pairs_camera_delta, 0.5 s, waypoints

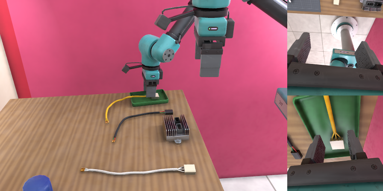R 24 -19 1118, -4 89 46, -17 -46 87, 49. L 140 -75 602, 3 88 47, 7 -47 88, 94. Camera 548, -3 -88 -47

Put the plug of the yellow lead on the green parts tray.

R: position x=+18 y=-68 z=-32 rotation rx=-0.1 ry=+0.0 rz=+0.1
